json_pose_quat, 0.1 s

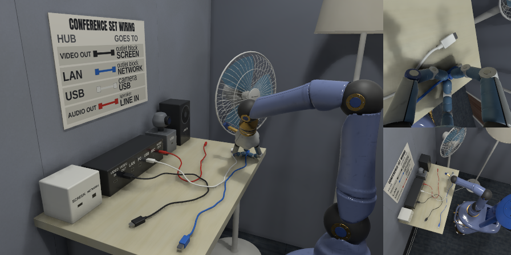R 405 -249 7, 14 -54 -83, -73 -62 29, 11, tips 0 -8 132, 15 8 132, -13 8 132. Base. Camera 155 792 441, 40 -87 -30, -91 -42 0
{"arm": {"position": [0.405, -0.249, 0.007], "rotation": [0.234, 0.884, -0.365, 0.175], "gripper": 0.011, "thumb": [0.000, -0.008, 0.132], "index": [0.015, 0.008, 0.132], "middle": [-0.013, 0.008, 0.132]}, "base": [0.000, 0.000, 0.000]}

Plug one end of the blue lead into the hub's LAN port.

{"arm": {"position": [0.406, -0.249, 0.019], "rotation": [0.234, 0.883, -0.366, 0.177], "gripper": 0.002, "thumb": [0.000, -0.006, 0.131], "index": [0.010, 0.006, 0.130], "middle": [-0.009, 0.005, 0.130]}}
